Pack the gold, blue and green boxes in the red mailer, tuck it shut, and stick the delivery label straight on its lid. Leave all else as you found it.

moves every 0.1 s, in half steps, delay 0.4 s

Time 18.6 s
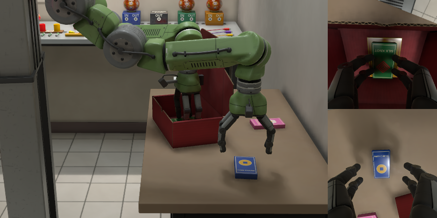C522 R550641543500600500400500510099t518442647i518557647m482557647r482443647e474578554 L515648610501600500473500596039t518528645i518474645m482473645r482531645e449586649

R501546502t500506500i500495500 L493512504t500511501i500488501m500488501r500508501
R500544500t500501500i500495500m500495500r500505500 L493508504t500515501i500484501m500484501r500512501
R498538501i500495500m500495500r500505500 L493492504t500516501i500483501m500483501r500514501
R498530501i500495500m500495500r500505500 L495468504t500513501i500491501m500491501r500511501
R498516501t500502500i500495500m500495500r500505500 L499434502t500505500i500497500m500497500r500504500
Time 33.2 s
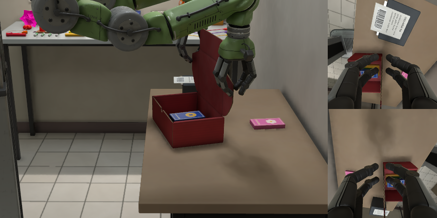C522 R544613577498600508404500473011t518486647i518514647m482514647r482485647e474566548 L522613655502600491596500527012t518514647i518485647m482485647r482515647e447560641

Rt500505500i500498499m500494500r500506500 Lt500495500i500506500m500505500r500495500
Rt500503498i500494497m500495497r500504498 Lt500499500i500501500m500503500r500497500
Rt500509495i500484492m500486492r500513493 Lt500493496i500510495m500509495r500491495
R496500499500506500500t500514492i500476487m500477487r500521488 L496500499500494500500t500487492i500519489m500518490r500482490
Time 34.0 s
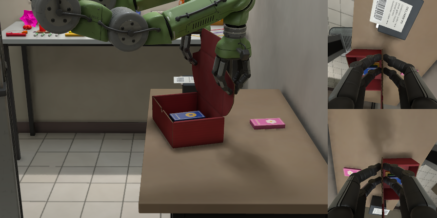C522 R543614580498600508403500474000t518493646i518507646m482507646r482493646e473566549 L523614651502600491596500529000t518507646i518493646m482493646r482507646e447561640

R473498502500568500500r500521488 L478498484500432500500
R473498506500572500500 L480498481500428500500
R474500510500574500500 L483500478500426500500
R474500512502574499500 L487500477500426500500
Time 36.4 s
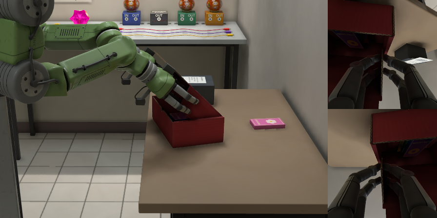C522 R515629584577561520477497597000t518493646i518506646m482507646r482494646e418587512 L501629634576561522469504595000t518506646i518493646m482493646r482506646e379583640

hold
Lt500492497i500512495m500512495r500489495
L500498500t500501500i500501500m500501500r500499500
L500498500502500501500i500499500m500499500r500501500
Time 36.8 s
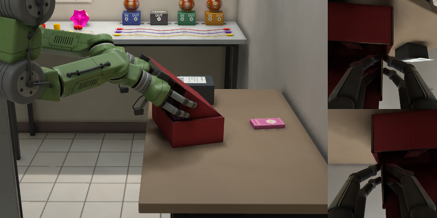C522 R515631583580556522475497597000t518493646i518506646m482506646r482493646e417586510 L500631634580556522471503596000t518506646i518493646m482493646r482506646e378583642

L498498501t500501500i500498500m500499500r500501500
L496496499t500501499i500498499m500498499r500501499
L491492497500502500500t500502499i500497499m500498499r500502499
L470480490t500504499i500496500m500496500r500504500
L445468485502502501500i500496501m500496501r500505500
L432458481t500503500r500503500
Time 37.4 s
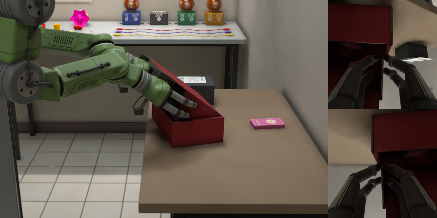C522 R515631583580556522475497597000t518493646i518506646m482507646r482493646e417586510 L500631634580556523471502596002t518509647i518491646m482491647r482509647e377583642

L431456479505504503500t500501500
Re500498500 L441456472516514512500i500499500m500499500e508482581
L454456464530526522500e532500564
L466458458539536532500e543508533
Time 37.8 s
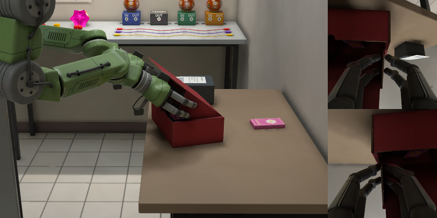C522 R515631583580556522475497597000t518493646i518506646m482507646r482494646e417586510 L492626632580556522473501596010t518514646i518487646m482488646r482513646e372577651

L478458454544542537500e547512503
L488458453545548539500e544520474
L496460457541550540500e542526454
Re500500500 L507460460539552538500e542518439
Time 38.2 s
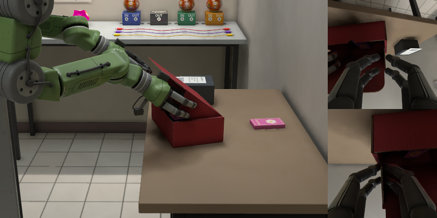C522 R515631583580556522475497597000t518493646i518506646m482507646r482493646e417586510 L479616625576562520487484598012t518514646i518486646m482487647r482514646e376575665

L518460461536556537500
L524462463534556536500
L529464464531558534500
L537468464527558534500
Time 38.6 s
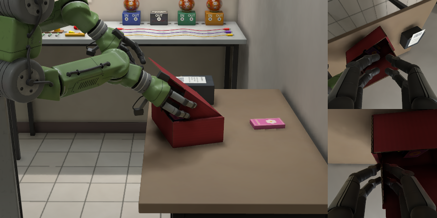C522 R515631583580556522475497597000t518493646i518506646m482507646r482493646e417585510 L477607616564575517530456585012t518514646i518486646m482486647r482514646e386579657

L542474466522556531500
Re500502500 L541490471514542525500e557470454
Rt500517491i500478488 L535506477506524519500
L530514483499510517500
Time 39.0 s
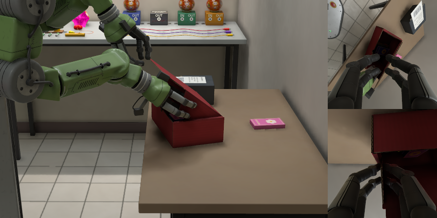C522 R515631583580556522475497597000t518493646i518506646m482507646r482494646e417585510 L482600608548586513572452551012t518514646i518486646m482486647r482514646e399578641

L526516488496504514500
L515512493496500507500
L504504499499500502500
hold
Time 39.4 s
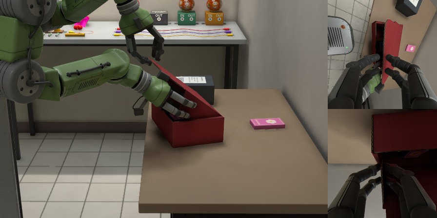C522 R515631583580556522475497597000t518493646i518506646m482507646r482494646e417585510 L489599602535593510590464526012t518514646i518486646m482486647r482514646e410573632

hold
hold
hold
R500500500500500500500t500509496i500489495m500488494r500511495 L498502501t500496500i500505500m500505500r500496500
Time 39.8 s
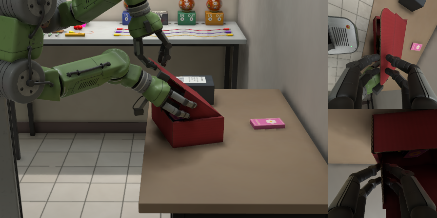C522 R515631583580556522475497597000t518493646i518506646m482507646r482494646e417585510 L492601601529595508592470526012t518514646i518486646m482486647r482514646e413573630

R498500501t500499500i500499500m500499500r500501500
R498500501499498498500i500501500m500501500r500499500 L498504501500498500500i500505500m500505500
R498500501t500499500i500501500m500501500r500499500 Lt500496500i500505500m500505500r500496500
R498500501498498501500t500499499i500502499m500502499r500499499 L498502501i500499500m500501500r500496501
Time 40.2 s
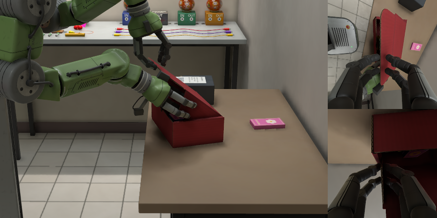C522 R515631583580556522475498597000t518493646i518506646m482507646r482493646e417585510 L492601601530595508592469526011t518514646i518487647m482487647r482513646e413573631

R496498499t500498499i500503499m500502499r500498499 Lt500496501i500499500m500499500r500496501
R487492498t500497499i500504500m500503500r500497499 Lt500496501r500495500
R475484495499500498500 Lt500499499i500504498m500504498r500496498
R455472489498498499500t500499500i500504500m500503500 Lt500497497i500510496m500510496r500492495
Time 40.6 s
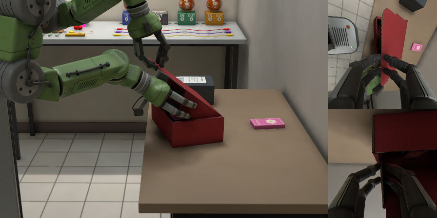C522 R515631583580556523473498596002t518490646i518508646m482509646r482491646e417585510 L492602600529595508591469526001t518508646i518492647m482492647r482509647e412573631

R440462481t500500501i500503500r500498501 Lt500495497i500511496m500512496r500491496
R449466476498498501500t500500501m500502500
R473480473495498504500t500499501 Lt500496499i500507498m500508498
R504496459489496512500
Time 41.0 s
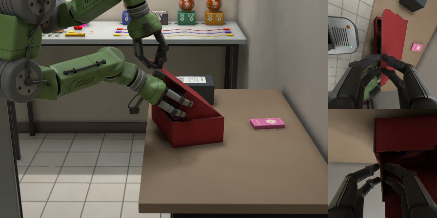C522 R509627582580556523473500596008t518487645i518512646m482512646r482488645e417583504 L492602601529595508591469527000t518506646i518492646m482493646r482505646e412573631

R531508449485494519500r500499500 Lm500508497r500490495
R551510449486494523500
R567508459489494524500
R580500480494496529500
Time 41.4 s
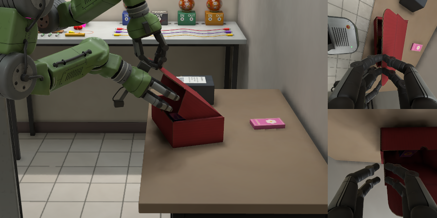C522 R502623575577561522471503596011t518486647i518514646m482513646r482487646e412578497 L492602600529595508591469527000t518505646i518495646m482494646r482505647e412573631

R588494501500496535500 Li500505498
R591488525504496541500
R590486544504498543500
R583490567504500541500
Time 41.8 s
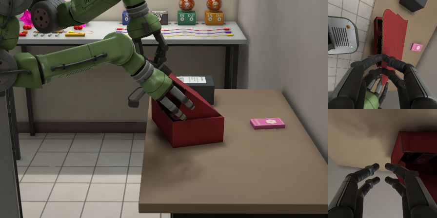C522 R515625566563575520467504594011t518486647i518514646m482513646r482486646e406583523 L491602601530595508591469527000t518505646i518495646m482495646r482505646e412573631

R572498585501500539500 Lr500491496
R555510598498498536500
R542520606498498534500
R532530612498498534500
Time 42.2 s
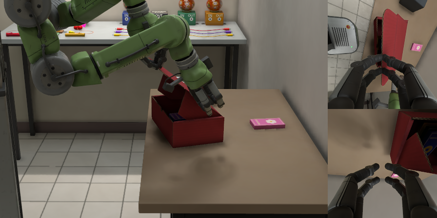C522 R534623575538589524466490593011t518486647i518514646m482513646r482486646e440589537 L492602601530595508591469527000t518505646i518495646m482495646r482505646e412573631

R521536613497496532500
R510540597498496528500
R500540575500498521500 Lm500508496
R487538546500498513500
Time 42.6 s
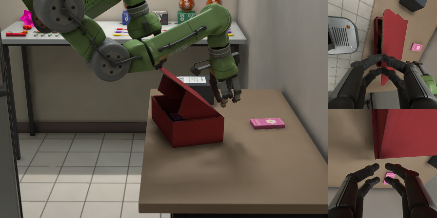C522 R544628598512597523468482593011t518486647i518514646m482513646r482486646e468582551 L492602601529595508591469527000t518505646i518495646m482495646r482505646e412573631

R475536520500498506500
R471530502
R475516493
R486506494
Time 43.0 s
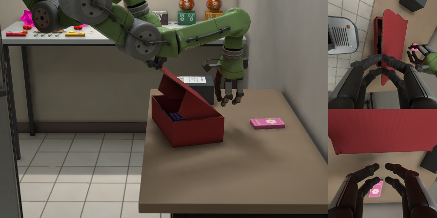C522 R545636614495598521469479593011t518486647i518514646m482513646r482486646e481574562 L492602601529595508591469527000t518505646i518495646m482495646r482505646e412573631

R495502497
hold
hold
hold
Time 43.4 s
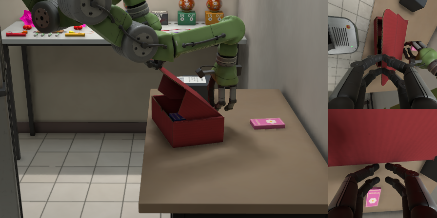C522 R540640614494598521469478593011t518486647i518514646m482513646r482486646e478577561 L492602601529595508591469527000t518505646i518495646m482495646r482505646e412573631

hold
R498500501 L498508501505500488500
L494516500508500477500
L489524497510500466500
Ri500501501 L484530496513500459500
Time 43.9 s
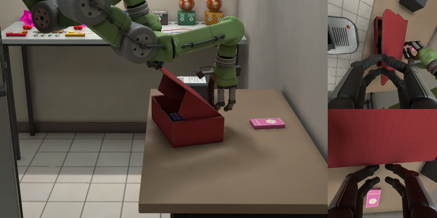C522 R540640614494598521469478593011t518486647i518514646m482513646r482486646e478577561 L492602601529595508591469527000t518505646i518495646m482495646r482505646e412573631

R500500500501500502500 L487534498513500459500
L491536498512500463500
L493536498510500470500
L496536499507500475500
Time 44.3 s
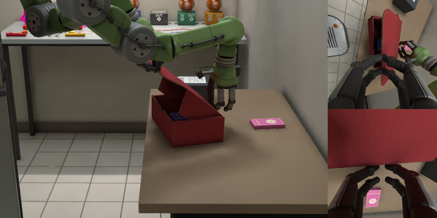C522 R540640614494598521469478593011t518486647i518513646m482513646r482486646e478577561 L489605600551585515582447524000t518505646i518495645m482494646r482505646e404579638

L498534501506500479500
R498498501 L500530500505500482500
R498490501 L500522500504500486500
R498480499 L502516501505500488500
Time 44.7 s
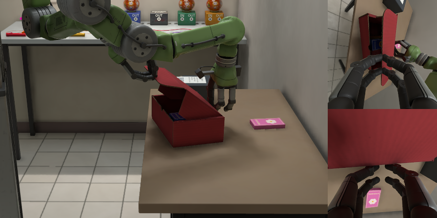C522 R540640614494597521470478593011t518486647i518514647m482513646r482486646e478577561 L487611599569570520567428520000t518504646i518495645m482495646r482505646e399581647

R489470497 L502516501503500491500
R477464494i500501500 L500518500504500493500i500507497r500492497
R468462491 L500516500504500493500
R463464488i500501499 L502514499503500491500
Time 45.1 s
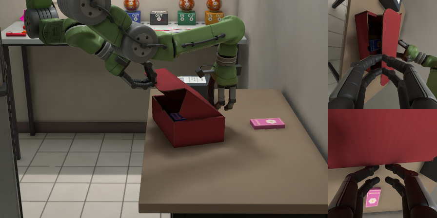C522 R541639615494598521469478593012t518486647i518514647m482513646r482486646e478577561 L488615599576561522558420518000t518504645i518495646m482494646r482505646e399583651

R461470489 L504518501503500491500t500497498i500509496m500510496r500491496
R464474490i500501499 L507524502503500491500t500495497i500511495m500512495r500490495
R470478492t501500500 L513528502t500494497i500512494m500514494
R477482494t501501499 L518532505t500493497i500513494m500515493r500488494
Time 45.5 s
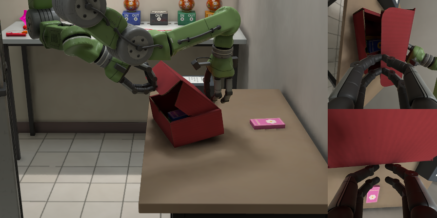C522 R535631613494597522469478593012t518486647i518514647m482513646r482486646e474578559 L488618600580555523553417516000t518504646i518494646m482493646r482504646e400583652

R479488494t502501499 L521534506499500502500t500492497i500515493m500516493r500486493
R480494496i500499500 L523532508t500491496i500516492m500517492r500485492
R486498496 L525526507499500502500t500490495i500517491m500518491r500484491
R491500497 L521524506t500489495i500518491m500519490r500482491
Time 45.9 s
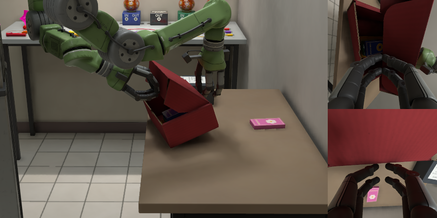C522 R530627612494597522469478593013t517485647i518515646m482513646r482486646e470580557 L491624600582551524549414515000t518505645i518494646m482493647r482504646e399585651

R491504497 L516518504t500488494i500519490m500521489r500481490
Rt500500501 L509514503i500520489m500522489r500480489
R493504498t500499501 Lt500487493i500522488m500523488r500479488
L500502500t500490494i500518490m500519490r500482490
